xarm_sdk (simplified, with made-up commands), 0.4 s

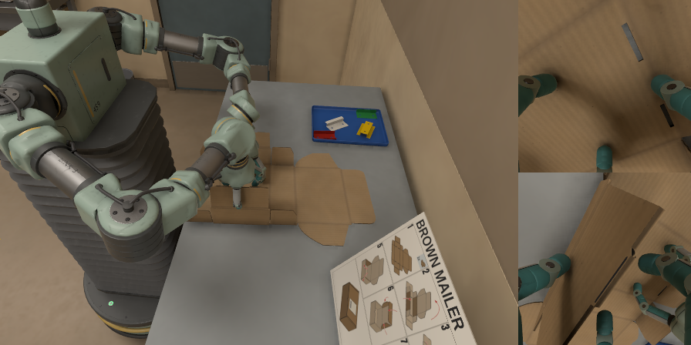R 470 -107 123, -1 22 -98, -6 97 22, 73, tips 0 -44 147, 38 22 147, -39 23 147. L 461 64 17, 0 -1 -100, -6 100 -1, 99, tips 0 57 147, 51 -29 147, -50 -29 147. Base. Camera 582 -693 802, -7 70 -72, 99 10 0
right.set_servo_cartesian([470.0, -107.2, 122.7, 167.4, 0.1, -176.4])
right.set_gripper_position(438)
right.move_thumb(0.0, -44.5, 146.7)
right.move_index(38.4, 22.2, 146.7)
right.move_middle(-39.0, 22.5, 146.9)
left.set_servo_cartesian([461.0, 64.1, 17.4, -179.4, -0.1, -176.6])
left.set_gripper_position(593)
left.move_thumb(0.0, 57.0, 147.0)
left.move_index(50.5, -29.1, 147.0)
left.move_middle(-49.7, -28.9, 146.8)
base.move(0.0, 0.0, 0.0)

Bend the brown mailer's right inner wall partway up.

right.set_servo_cartesian([477.0, -203.1, 183.1, 154.1, 0.2, -176.5])
right.set_gripper_position(435)
right.move_thumb(0.0, -43.2, 146.5)
right.move_index(38.6, 22.4, 146.8)
right.move_middle(-39.2, 22.7, 147.0)
left.set_servo_cartesian([459.7, 64.1, 7.0, -179.9, 0.1, -176.7])
left.set_gripper_position(609)
left.move_thumb(0.0, 58.6, 147.0)
left.move_index(48.6, -30.2, 147.6)
left.move_middle(-50.8, -31.0, 147.4)
